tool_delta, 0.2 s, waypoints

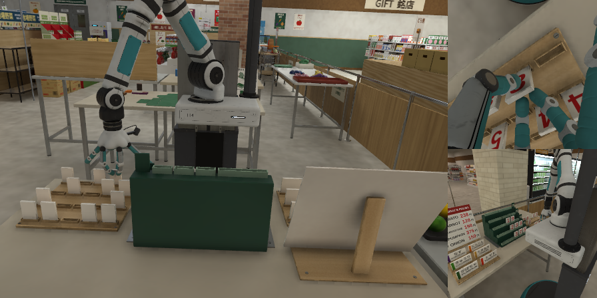R -353 469 1051, 1 100 0, 0 0 -100, 18, tips 0 -17 147, 110 -36 132, 10 14 147, -10 14 146, -113 -36 129. Base. Camera 531, 1 34 94, 100 -4 0

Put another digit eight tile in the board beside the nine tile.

R500500516500499500501i503499497m500500500r500501500l500500500
